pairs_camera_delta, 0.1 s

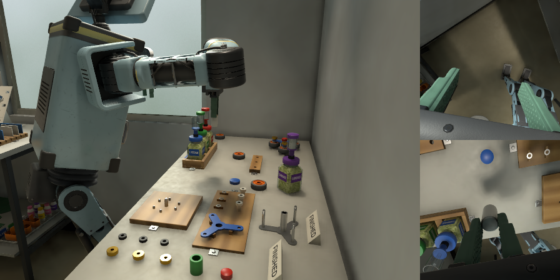R 17 -97 1135, -1 96 28, -18 27 -95, 22. L -332 -245 1669, 1 96 28, 57 23 -79, 80. Base. Camera 494, 0 -96 -28

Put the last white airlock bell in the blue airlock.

R: position x=-28 y=-26 z=+50 rotation rx=+0.0 ry=-4.8 rz=-1.4 grip=-5 | L: position x=+0 y=+0 z=+0 rotation rx=+0.0 ry=+0.0 rz=-0.1 | base forward=+0 left=+0 turn_left=+0.0
